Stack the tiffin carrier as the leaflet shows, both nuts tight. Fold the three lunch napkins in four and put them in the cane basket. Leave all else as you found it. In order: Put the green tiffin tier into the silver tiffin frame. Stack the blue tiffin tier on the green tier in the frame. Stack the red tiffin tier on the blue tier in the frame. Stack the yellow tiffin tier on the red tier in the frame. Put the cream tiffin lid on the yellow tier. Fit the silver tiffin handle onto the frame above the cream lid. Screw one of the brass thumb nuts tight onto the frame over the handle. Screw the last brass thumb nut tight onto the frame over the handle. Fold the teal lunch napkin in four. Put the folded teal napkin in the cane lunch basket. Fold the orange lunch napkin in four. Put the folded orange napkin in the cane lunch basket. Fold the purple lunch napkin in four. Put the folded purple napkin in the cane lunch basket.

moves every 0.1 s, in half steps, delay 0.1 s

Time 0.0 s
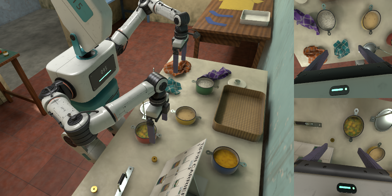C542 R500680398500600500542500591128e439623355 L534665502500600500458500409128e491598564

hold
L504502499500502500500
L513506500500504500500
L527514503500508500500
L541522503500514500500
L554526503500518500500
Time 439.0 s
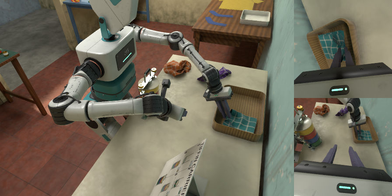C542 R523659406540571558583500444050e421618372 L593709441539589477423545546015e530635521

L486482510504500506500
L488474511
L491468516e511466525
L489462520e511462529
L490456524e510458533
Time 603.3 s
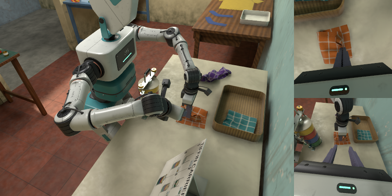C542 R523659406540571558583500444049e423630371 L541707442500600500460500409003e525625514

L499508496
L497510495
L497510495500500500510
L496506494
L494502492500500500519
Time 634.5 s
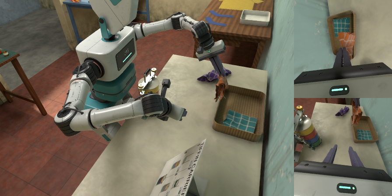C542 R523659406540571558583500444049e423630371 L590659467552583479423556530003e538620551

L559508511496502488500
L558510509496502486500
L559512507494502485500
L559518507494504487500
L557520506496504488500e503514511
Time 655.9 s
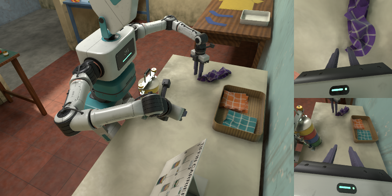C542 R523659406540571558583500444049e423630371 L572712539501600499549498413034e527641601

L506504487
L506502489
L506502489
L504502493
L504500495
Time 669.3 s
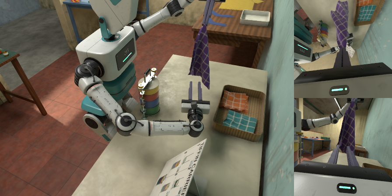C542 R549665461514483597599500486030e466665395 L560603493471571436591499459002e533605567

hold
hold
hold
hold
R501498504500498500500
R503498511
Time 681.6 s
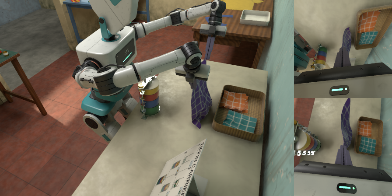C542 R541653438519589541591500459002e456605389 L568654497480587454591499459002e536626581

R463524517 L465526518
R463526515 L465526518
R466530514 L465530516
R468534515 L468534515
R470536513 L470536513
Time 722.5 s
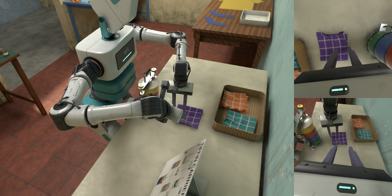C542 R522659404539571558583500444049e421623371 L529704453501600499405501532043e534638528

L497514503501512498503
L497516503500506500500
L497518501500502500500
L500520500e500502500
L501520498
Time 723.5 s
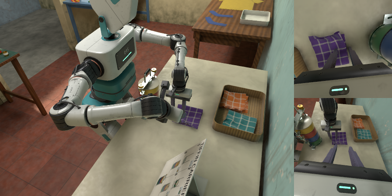C542 R522659404539571558583500444049e421623371 L529714454502600500408502540046e534642529

L500506500
hold
L500506500500500500495
L503506499
L504506499499500502491
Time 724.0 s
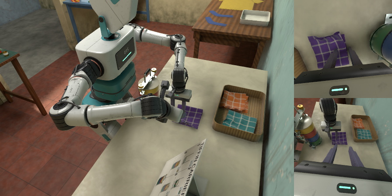C542 R522659404539571558583500444049e421623371 L529714453503600499408503540045e534642529

L505506497
L507506498502500501486
hold
L504506499500500500495
hold
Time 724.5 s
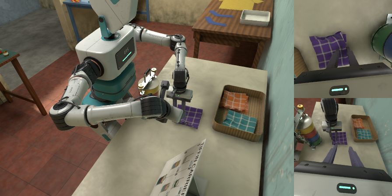C542 R522659404539571558583500444049e421623371 L530714453503600499408503540027e533642528

L504506499502500501495
L507506498
L506506500500500500495
L506506500
L504508499500500500495
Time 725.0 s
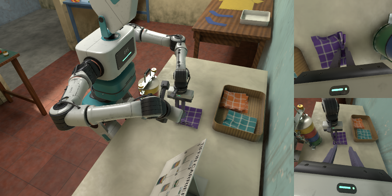C542 R522659404539571558583500444049e421623371 L531714452503600499408503540017e533642528

L507506498
L506506500502500501493
L507506498500500500493
L507506498500500500494
L507506498500500500494
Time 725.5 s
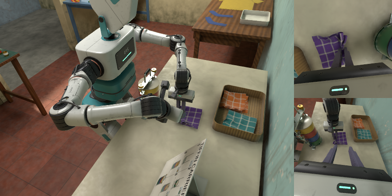C542 R522659404539571558583500444049e421623371 L533714452503600499408503540011e533642527

L506506500500500500494
hold
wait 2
L502502501
L504498501
L504490499499500497500
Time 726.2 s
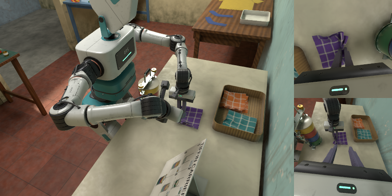C542 R522659404539571558583500444049e421623371 L534713452503600499408503540008e533642527

L504482499
L505478497499500496500
L507476498
L508476496499502497500
L509476497499502497500
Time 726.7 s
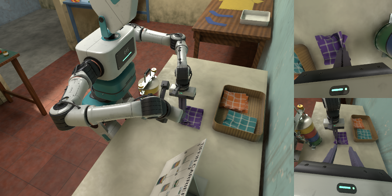C542 R522659404539571558583500444049e421623371 L535708451506600498409506541003e533639528

L511474497499500496500
L514472496497500495500
L515472494
L515474494499502497500
L512478496
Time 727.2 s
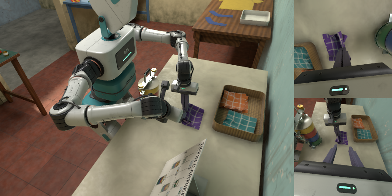C542 R522659404539571558583500444049e421623371 L539700450509599496410510541003e533635528

L509484497499500497500
L505492497
hold
hold
L500500500
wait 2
L500496500e500492500
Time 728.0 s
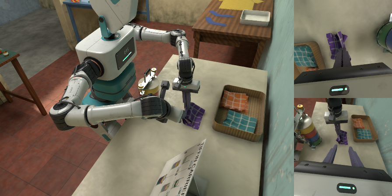C542 R522659404539571558583500444049e421623371 L540698449510599496410511541003e533634527

L502492501e500490500
L503484499501500498500e498486499
L504476499499500497500
L505466497497500495500
L507460498498500493500
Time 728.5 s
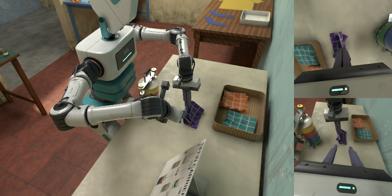C542 R522659404539571558583500444049e421623371 L541692449512599494410514541003e533630528

L509456499496500492500
L511452497494500492500
L515452499495500490500
L516454497497500491500
L516456495497500491500
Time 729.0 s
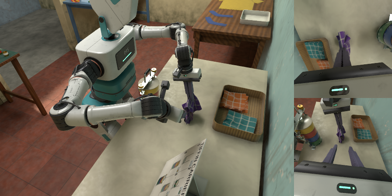C542 R522659404539571558583500444049e421623371 L545680448521597491411523540003e533624529

L520456496496500488500
L522460497494500487500
L525462496494500487500
L527464494496500488500e496476505
L532466494496500488500
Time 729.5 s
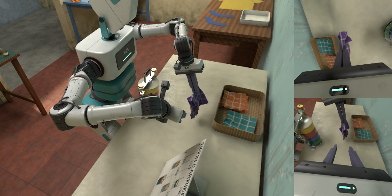C542 R522659404539571558583500444049e421623371 L551668447532594486415535539003e532618531

L534470494494500487500
L534472492494500487500
L537476491494500487500
L539480490494500487500
L543482491494500487500
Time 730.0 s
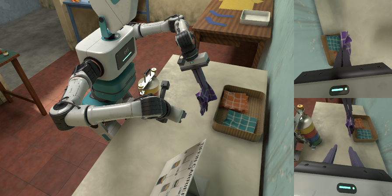C542 R522659404539571558583500444049e421623371 L561661445543588481419547537003e532615532

L543484491494500487500
L544488487494500485500
L546490488494500485500
L549494487494500485500
L551498487492500485500e502502501
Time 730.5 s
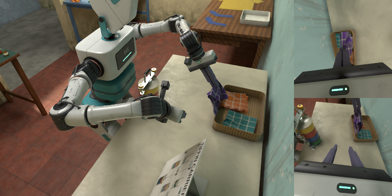C542 R522659404539571558583500444049e421623371 L574658442554581477426559534003e532616532

L551502485492500487500e502504501
L553502486492500487500
L551508485494500485500
L553510486494500485500
L554512484492502485500
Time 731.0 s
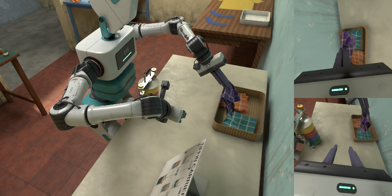C542 R522659404539571558583500444049e421623371 L588659438564572472435570530003e533619531

L554514484492502485500
L554518484492500485500
L550520483492500485500
L548520482492500485500
L543522485494500487500
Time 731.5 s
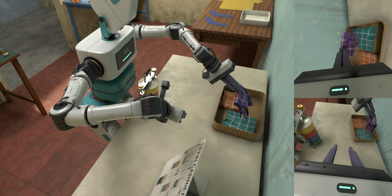C542 R522659404539571558583500444049e421623371 L603664434573560467445580525003e533626528

L536520487496500488500e496518488
L529516489495500490500e496512486
L521512492496500492500
L514508496497500495500
L505504497
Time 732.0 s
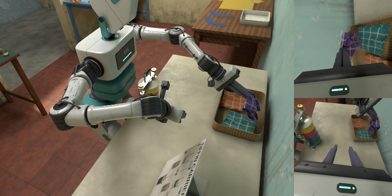C542 R522659404539571558583500444049e421623371 L610669431577553465452585522003e532630525

hold
L500500500
hold
hold
hold
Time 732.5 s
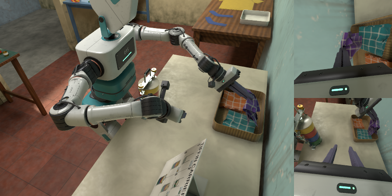C542 R522659404539571558583500444049e421623371 L611669431577553465452585522003e532630525

hold
hold
hold
hold
hold
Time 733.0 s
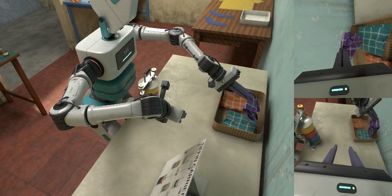C542 R522659404539571558583500444049e421623371 L611669431577553465452585522003e532630525

hold
hold
L505500497
L508500496
L513500492
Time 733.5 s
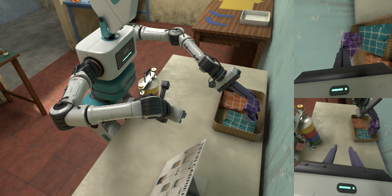C542 R522659404539571558583500444049e421623371 L612669431577553465452585522003e531630524

L520500492
L520506492
L517512493
L509520497501500503500
L499526502503500505500
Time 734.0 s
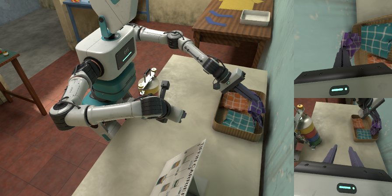C542 R522659404539571558583500444049e421623371 L616672429577554465451584523003e528633518

L490528505504500508500
L483530507504500508500
L480528510503500509500
L479528512505500510500
L477528511505500510500
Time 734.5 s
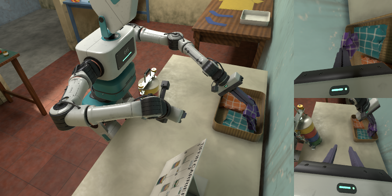C542 R522659404539571558583500444049e421623371 L612680431572561467445579526003e530635520

L476528509505500510500
L478528510505500510500
L478528510505500510500
L479528512505500510500
L477528511505500510500
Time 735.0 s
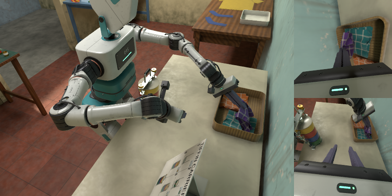C542 R522659404539571558583500444049e421623371 L605687434566569470437572529003e531636523

Re500500500 L477526511503500509500e504498508
L478524510503500509500
L480522510503500509500
L480522508504500508500
L487514506503500505500
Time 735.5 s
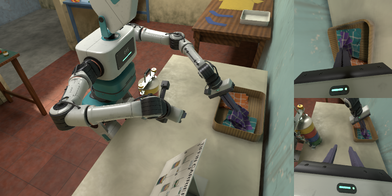C542 R522659404539571558583500444049e421623371 L599694436560575473432566531003e532637525

L492510504503500503500
L497506501501500503500
hold
hold
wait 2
L497502501501500503500
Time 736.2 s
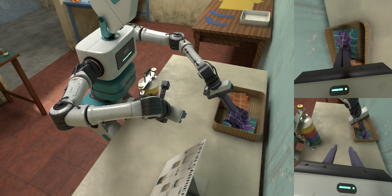C542 R522659404539571558583500444049e421623371 L598695437559577473430564532003e532638525

L492506504503500505500
L487514508504500508500
L484518509506500513500
L481522513507500517500
L477524511509500518500
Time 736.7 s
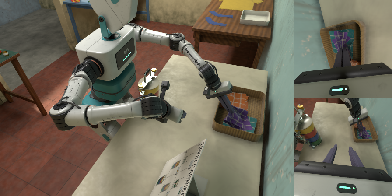C542 R522659404539571558583500444049e421623371 L595699439551583477424556535003e532638524

L481524513509500518500
L482522511509500518500
L484520511509498518500
L484518509508498515500
L487514506504500512500
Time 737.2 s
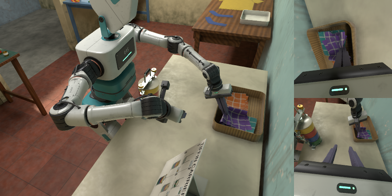C542 R522659404539571558583500444049e421623371 L590705442536592484416540538003e528640518

L494508504504500508500
hold
hold
L500500500
hold
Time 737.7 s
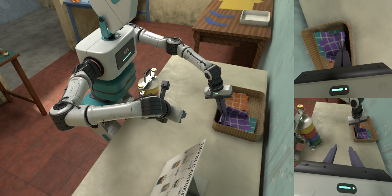C542 R522659404539571558583500444049e421623371 L589706443533593486415536538003e527640516

hold
L503500499499500502507
L504502499501500503515
L503500497501500503500
L503498497
hold
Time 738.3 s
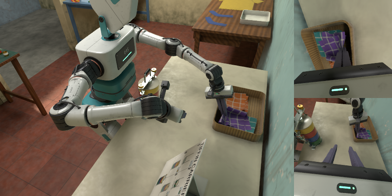C542 R522659404539571558583500444049e421623371 L590706442531594486414534539013e524640512

L500498500
L500496500
L502494501
L500494500
L498492499
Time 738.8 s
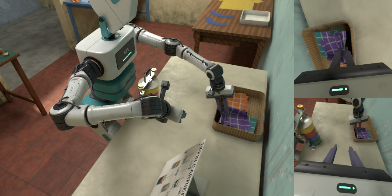C542 R522659404539571558583500444049e421623371 L590705442532594486414535539018e524639512

L497484501501500503500
L495474503
L493470502501502503500
L497468503501500503500
L500468500
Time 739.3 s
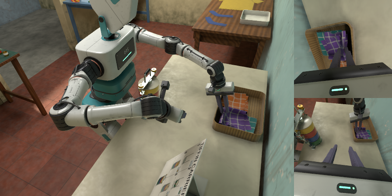C542 R522659404539571558583500444049e421623371 L589699443530595487414533539018e524636512

L505470497500500500500
L513474494497500495500
L520480492495500490500
L527484490494500485500
L527490488493500483500
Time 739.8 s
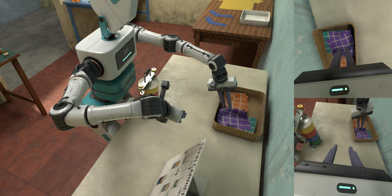C542 R522659404539571558583500444049e421623371 L592692441534593485416538538018e524633512

L518494489492500485500
L512498496495500490500
L507500498
hold
hold
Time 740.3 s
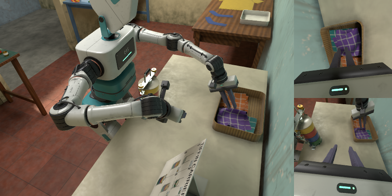C542 R522659404539571558583500444049e421623371 L596691439543588481420547536018e527634516

hold
L503504499499500497500
L504508499499500497496
L510514501499500497500
L515520499497500495492
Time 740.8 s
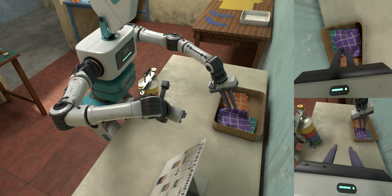C542 R522659404539571558583500444049e421623371 L597693439544587480420549536018e527635516

L518526497496500492500e505508510
L518528497496500492500e503510511
L519526500496500492500
L519528500496500492491
L519528500496500492500
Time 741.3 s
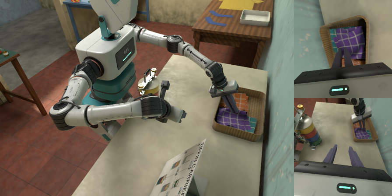C542 R522659404539571558583500444049e421623371 L602700439550583477424555534000e528639518

L517526499498500493500
L514524503497500495500
L509520503
L509518509501500498500
L506516508
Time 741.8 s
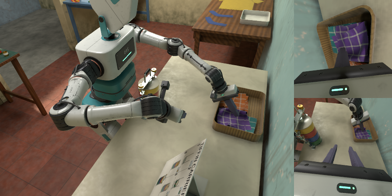C542 R522659404539571558583500444049e421623371 L606706440554581476426559533000e528643518

L507512511
L506506513
L506502515
L507500517
L508500515
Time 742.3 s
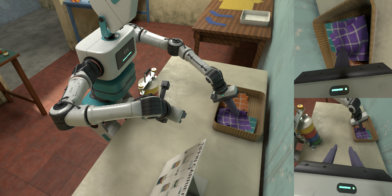C542 R522659404539571558583500444049e421623371 L607708443554581476427559534000e530644522

L508500515
L508500515
L507500517
L507500517
L508500515
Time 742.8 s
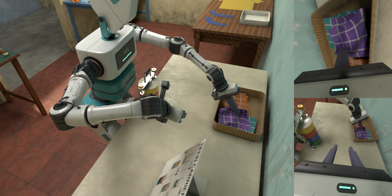C542 R522659404539571558583500444049e421623371 L609708447554581476427559534000e532644527

L508500513
L504500512
L503500509
L502498507
L499492502
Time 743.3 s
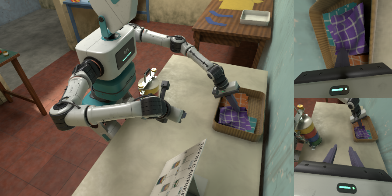C542 R522659404539571558583500444049e421623371 L611708451554581476427559534000e534644530

L496486501
L494478500
L492472499
L488470498
L485466495e504474506
